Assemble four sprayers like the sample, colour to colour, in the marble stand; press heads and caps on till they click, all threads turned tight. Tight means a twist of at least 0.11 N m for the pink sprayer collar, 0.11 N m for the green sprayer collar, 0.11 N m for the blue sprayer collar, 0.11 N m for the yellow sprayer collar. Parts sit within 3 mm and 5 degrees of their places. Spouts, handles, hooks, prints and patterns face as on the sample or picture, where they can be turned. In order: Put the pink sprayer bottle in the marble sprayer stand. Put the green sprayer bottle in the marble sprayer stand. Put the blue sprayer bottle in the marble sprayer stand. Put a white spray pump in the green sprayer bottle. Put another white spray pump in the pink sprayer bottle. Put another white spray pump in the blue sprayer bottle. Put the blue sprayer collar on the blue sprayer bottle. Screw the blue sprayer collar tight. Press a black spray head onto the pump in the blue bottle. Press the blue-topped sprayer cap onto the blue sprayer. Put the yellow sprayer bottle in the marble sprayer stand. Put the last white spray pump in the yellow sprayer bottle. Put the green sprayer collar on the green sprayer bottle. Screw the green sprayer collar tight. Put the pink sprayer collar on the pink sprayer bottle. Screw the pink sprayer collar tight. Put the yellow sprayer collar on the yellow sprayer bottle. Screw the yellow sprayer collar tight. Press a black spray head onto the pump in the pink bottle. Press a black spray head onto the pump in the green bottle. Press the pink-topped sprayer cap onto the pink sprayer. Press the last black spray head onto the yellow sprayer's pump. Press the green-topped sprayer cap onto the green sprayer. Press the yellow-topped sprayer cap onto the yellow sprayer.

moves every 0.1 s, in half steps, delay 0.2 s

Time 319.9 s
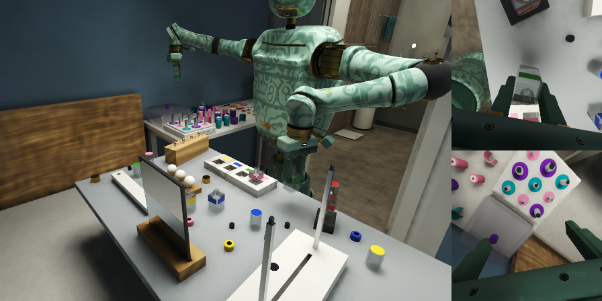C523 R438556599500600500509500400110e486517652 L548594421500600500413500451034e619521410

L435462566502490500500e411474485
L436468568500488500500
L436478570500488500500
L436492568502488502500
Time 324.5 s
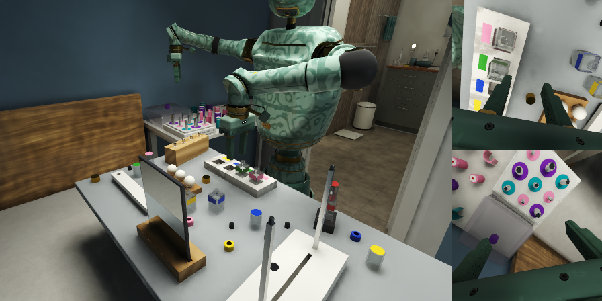C523 R438556599500600500509500400110e486517652 L507587435500600500431500428045e572516408

L457508416498492502500
L466518432498492502500
L477524453498494500500
L489526479498496500500
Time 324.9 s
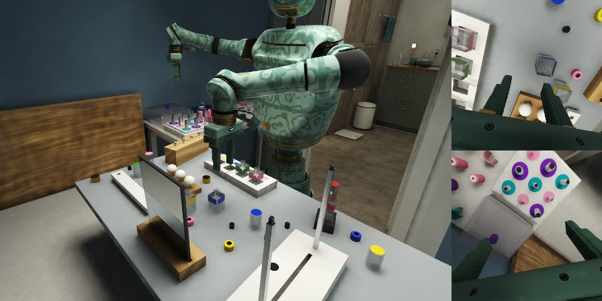C523 R438556599500600500509500400110e486517652 L498587418501600501435501424045e569517409

L496522494
hold
L500502500
hold
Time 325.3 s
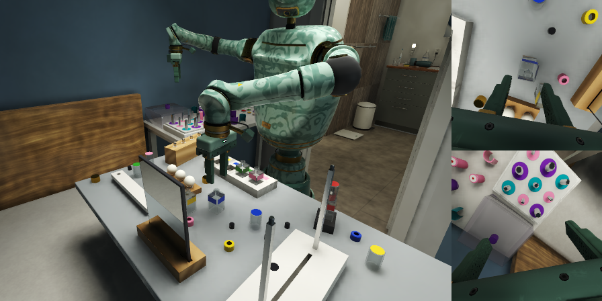C523 R438556599500600500509500400110e486517652 L495592411501600500438501422045e565521410

hold
L502520500500500500513
L502544500
L500562500
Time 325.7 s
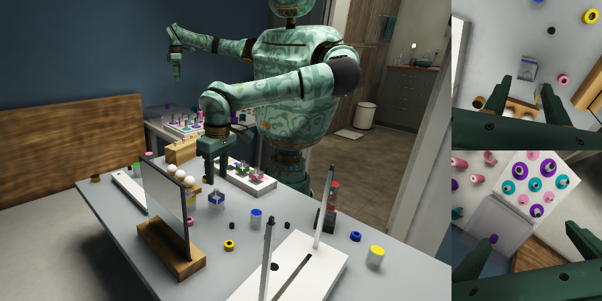C523 R438556599500600500509500400110e486517652 L495593411500600500438500422045e565521410

L500566500
L500550500
L502530500
L500514500
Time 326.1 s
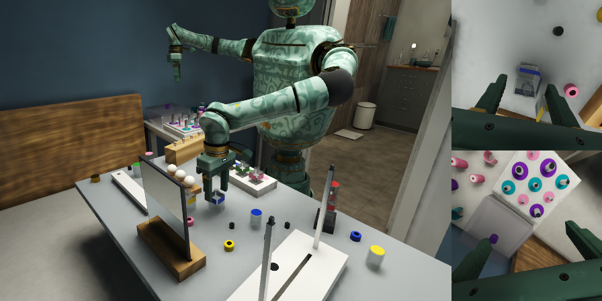C523 R438556599500600500509500400110e486517652 L495608411501600500438501421058e563529412

hold
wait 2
L502498500
L502498500500500500460
L502498500500500500460
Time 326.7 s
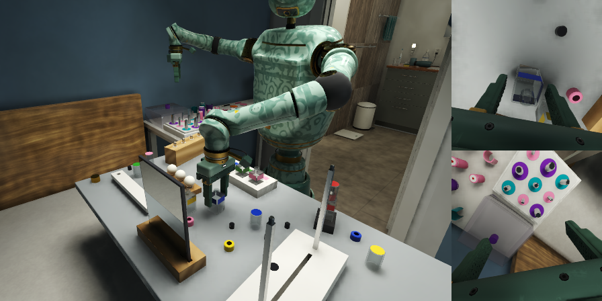C523 R438556599500600500509500400110e486517652 L495609411500600500438500422058e563530412

L500498500500500500460
L500500502500500502490
L500496502500500502490
L502476500500500500490
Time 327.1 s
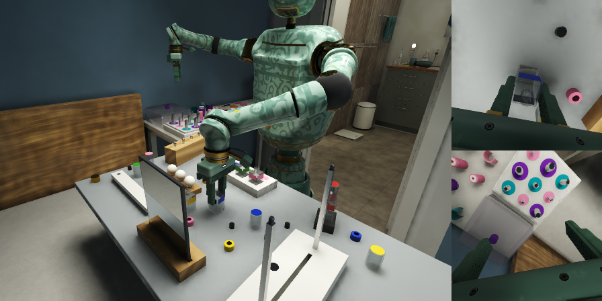C523 R438556599500600500509500400110e486517652 L495609411500600500438500422034e563530412

L502454504500502500500
L505440524500504500500e510462491
L510434546500504500500
L516438567500506498500
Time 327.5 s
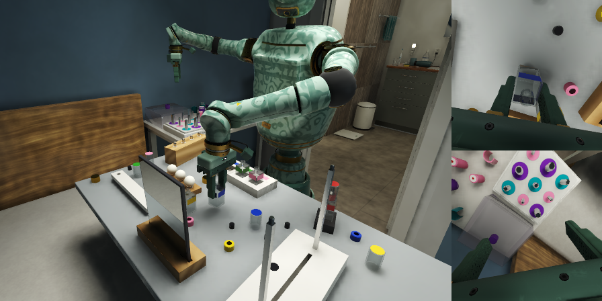C523 R438556599500600500509500400110e486517652 L495603412499600500437500422034e564527411

L519444585500508498500
L521454595502508498500
L521462599502508500500
L522474603502508500500
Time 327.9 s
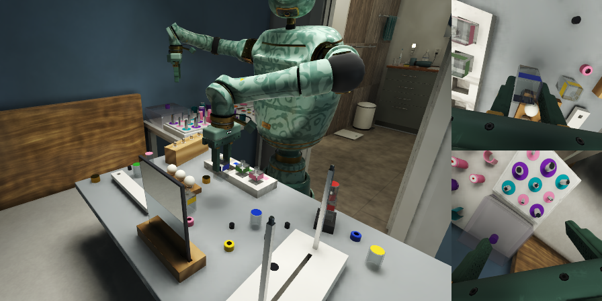C523 R438556599500600500509500400110e486517652 L499590428500600499433499425034e567519410

L522486603502508498500
L521502601500508498500
L521520593500508500500
L516542571502506500500
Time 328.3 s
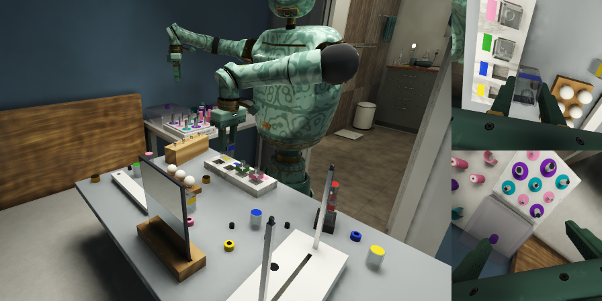C523 R438556599500600500509500400110e486517652 L504585453500600499429499430034e561514412

L511556548502504500500
L505552524
L502536508500502500500
L502518502
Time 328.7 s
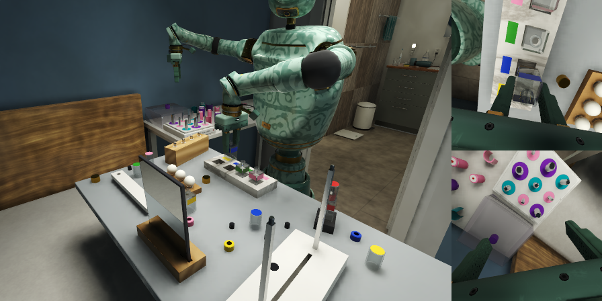C523 R438556599500600500509500400110e486517652 L506595464500600500426500432034e555518415

hold
hold
hold
hold
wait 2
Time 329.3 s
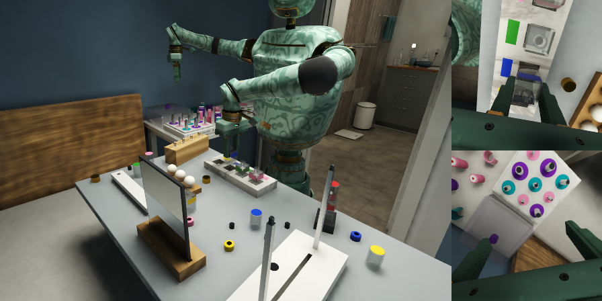C523 R438556599500600500509500400110e486517652 L506598464500600500426500433034e554521415

L500498500
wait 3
L500504500
L500508498
L500510498
L502510500
L502510500
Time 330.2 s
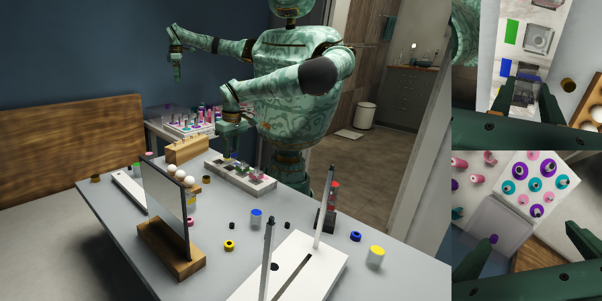C523 R438556599500600500509500400110e486517652 L506599464500600500426500433034e554522415

L500510500
L500510500
L500510500
L500510500
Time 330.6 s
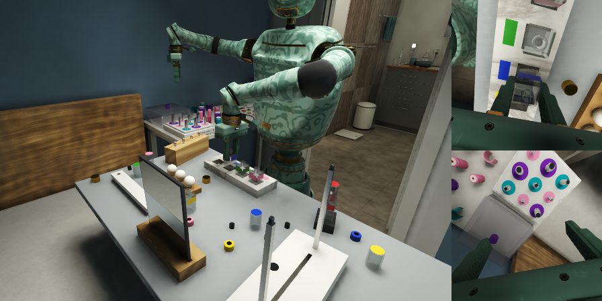C523 R438556599500600500509500400110e486517652 L506602464500600500426500433034e554523415

L502510500
L502510500
L500510500
L500510502
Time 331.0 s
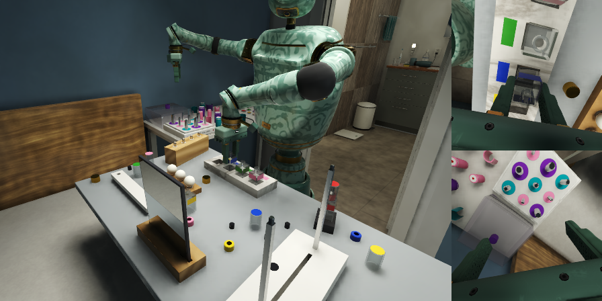C523 R438556599500600500509500400110e486517652 L506604464500600500426500433034e554525416

L502510502
L502506500
hold
hold
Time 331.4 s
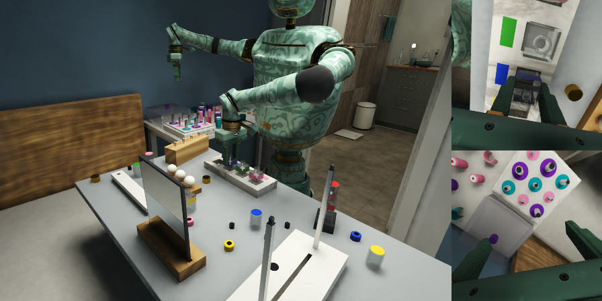C523 R438556599500600500509500400110e486517652 L506607464500600500426500433034e554527416

L500500500500502500511
hold
hold
hold
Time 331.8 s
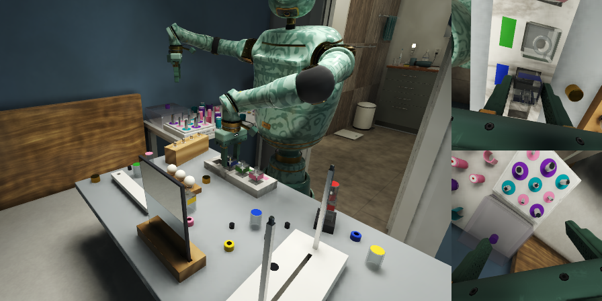C523 R438556599500600500509500400110e486517652 L506607464500600500425500433045e554527416

L502494500
L502472500
L500448500
L500430502500502500500
L494424506500508500500
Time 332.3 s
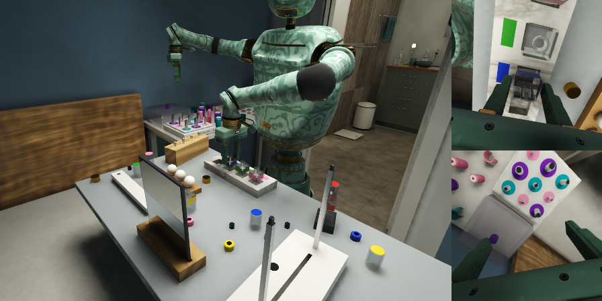C523 R438556599500600500509500400110e486517652 L506603464500600500425500433045e554525416

L479438517500524500500
L460456532500542498500
L436468545500550500500
L425474556500554500500
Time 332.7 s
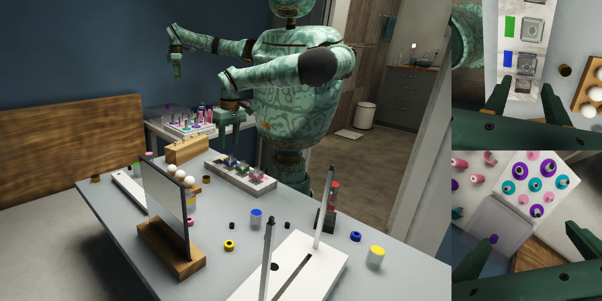C523 R438556599500600500509500400110e486517652 L501588467500600500415500448045e550515418

L421480562500556500500
L419486562500554500500
L417490563500552502500
L417496563500554502500
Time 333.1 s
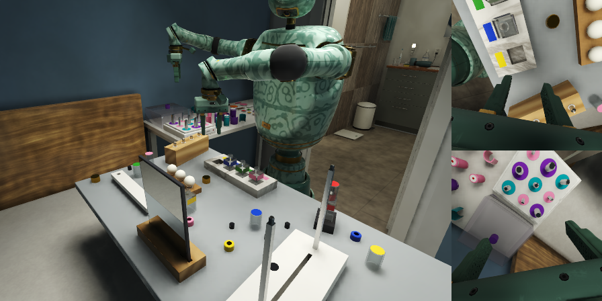C523 R438556599500600500509500400110e486517652 L486583479501600500402501482045e538516427

L419502562500556502500
L425510558500556502500
L442518543500548502500
L461524528498538502500
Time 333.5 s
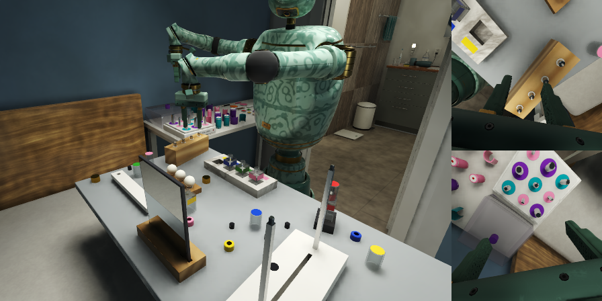C523 R438556599500600500509500400110e486517652 L465583494501600500404501529045e522522449

R502498500 L481524513498522504500
L494518502500510504500
hold
L500502498
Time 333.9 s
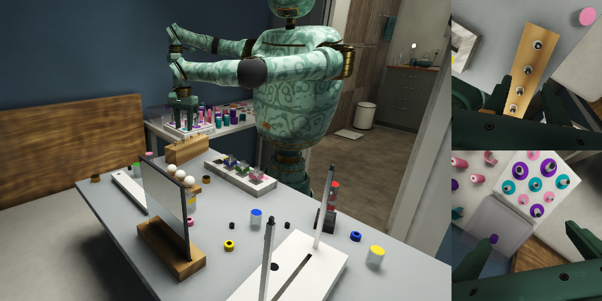C523 R438556599500600500509500400110e486517652 L460588497500600500412500547045e519527456

hold
hold
L500522498500500500485
L500542496
L500546498
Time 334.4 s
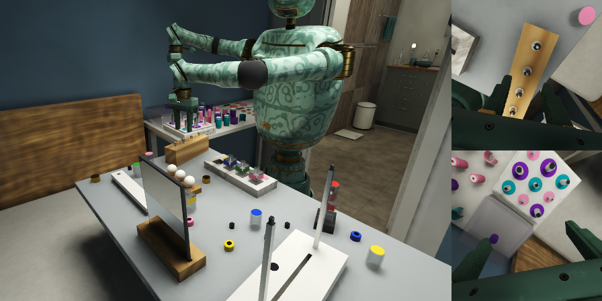C523 R438556599500600500509500400110e486517652 L460588497500600500412500547045e519527456

L500542500
L500530500
L500518498
hold
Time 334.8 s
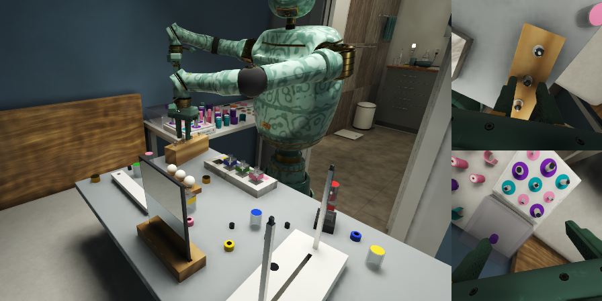C523 R438556599500600500509500400110e486517652 L460598497500600500412500547030e520533457

L502502500
hold
hold
L500498500500500500470
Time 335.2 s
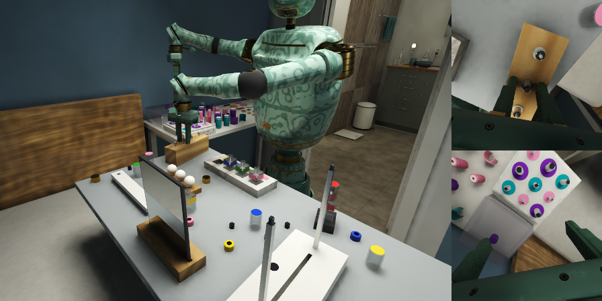C523 R438556599500600500509500400110e486517652 L460601497500600500412500547030e520535458

hold
hold
hold
L502494500
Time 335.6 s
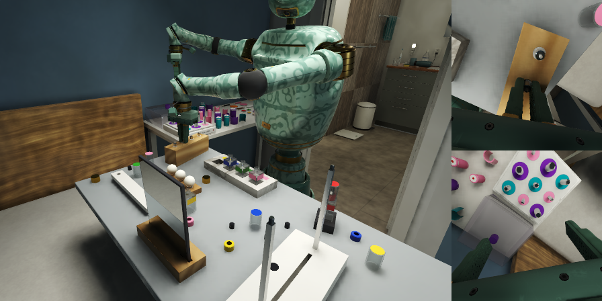C523 R438556599500600500509500400110e486517652 L460600497500600500412500547011e520535458

L502474500
L502446500e496462492
L502418500e495444490
L504406500
L515426489
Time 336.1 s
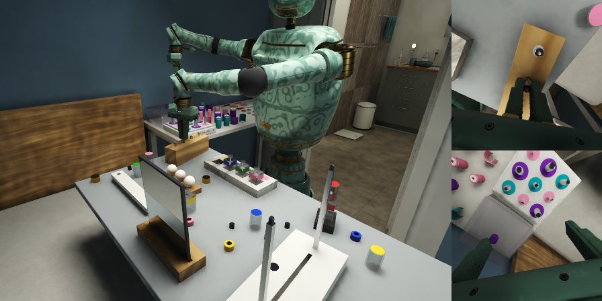C523 R438556599500600500509500400110e486517652 L460595497500600500412500547011e520531457

L533454474
L558470455
L577474440500502498500
L584480431
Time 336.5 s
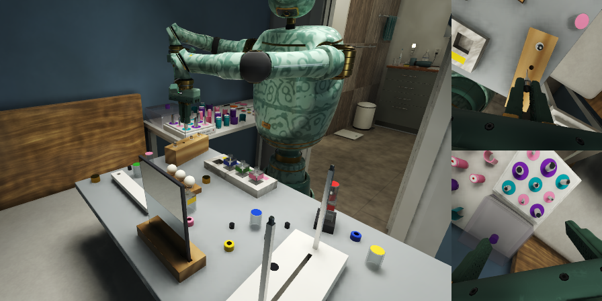C523 R438556599500600500509500400110e486517652 L463579494499600500412499547011e521521450

L588486429
L588492429500502498500
L588494429
L588496429
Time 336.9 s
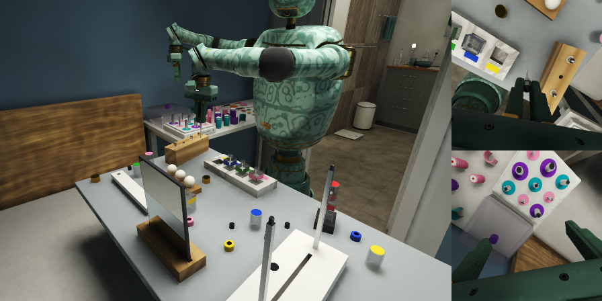C523 R438556599500600500509500400110e486517652 L481574480499600500412499548011e534517431

L590500429500502496500
L588506429
L585512433500502498500
L569520446
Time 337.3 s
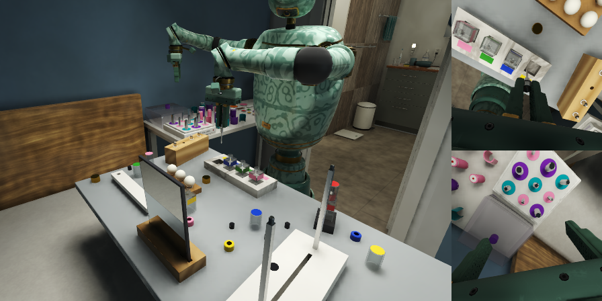C523 R438556599500600500509500400110e486517652 L502573463499600500413499550011e559516413

L550524461
L527522479
L510518491
hold
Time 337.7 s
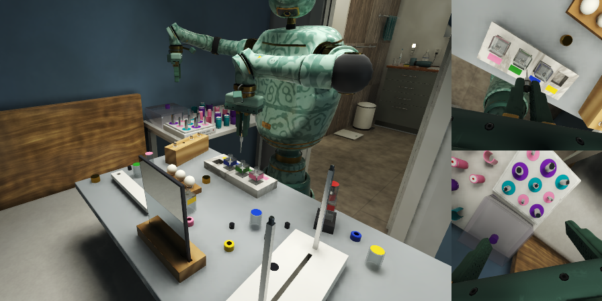C523 R438556599500600500509500400110e486517652 L515577453500600500414500550011e572519408

hold
hold
L500506500
L500514500
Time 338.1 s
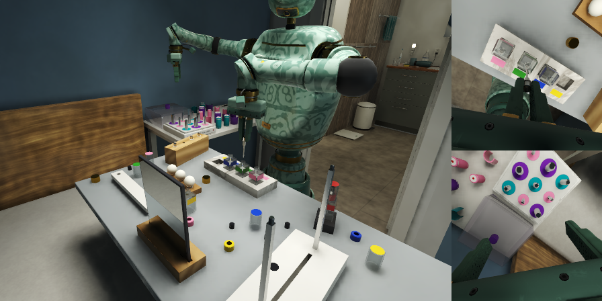C523 R438556599500600500509500400110e486517652 L516579452500600500414500550011e573520408

L500520500
L500526500
L500540500
L500552500
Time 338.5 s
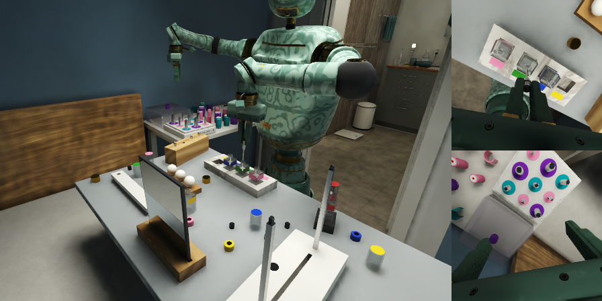C523 R438556599500600500509500400110e486517652 L516582452500600500414500550011e573522408

L500550500
L502540500
L502528500
L502518500
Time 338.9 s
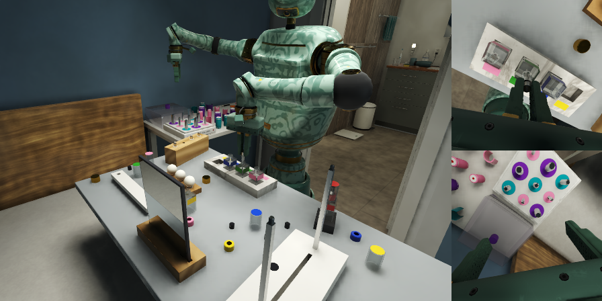C523 R438556599500600500509500400110e486517652 L516593452500600500414500550011e573528408

L500510500
L500508500
hold
hold
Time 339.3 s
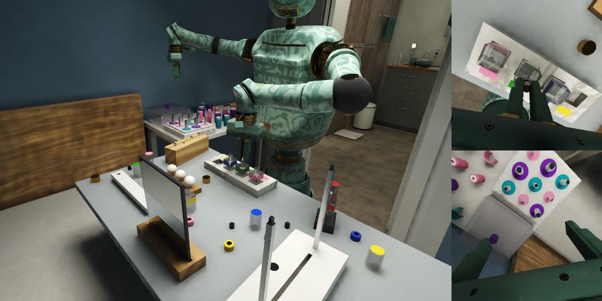C523 R438556599500600500509500400110e486517652 L516597452500600500414500550011e573531409

hold
hold
L500500500500500500515
hold
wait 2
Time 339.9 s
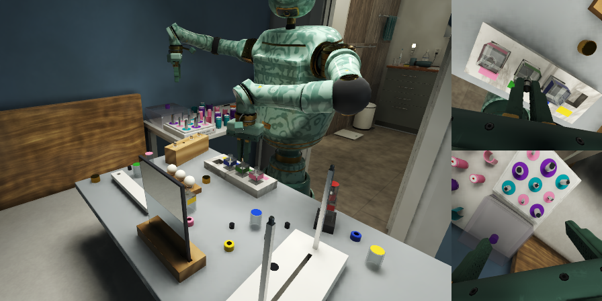C523 R438556599500600500509500400110e486517652 L516597452500600500414500550024e573531409

L502488502
L502468502
L498458502
L492456506
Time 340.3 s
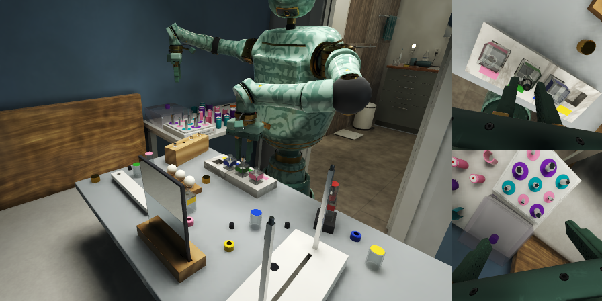C523 R438556599500600500509500400110e486517652 L516595452500600500414500550026e573531409

L473460515
L444466531
L422474544
L415480551
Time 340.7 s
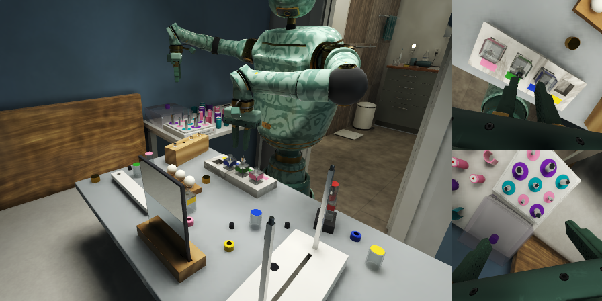C523 R438556599500600500509500400110e486517652 L512586455500600500414500550026e569526409

L415486551
L413488551
L411492551
L411496551
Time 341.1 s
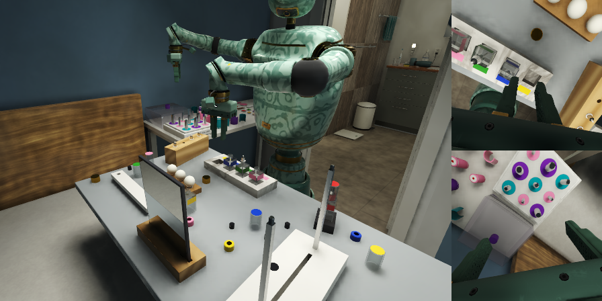C523 R438556599500600500509500400110e486517652 L493582465501600500414501550026e550523418

L413500551
L413502551
L412506549
L412512549
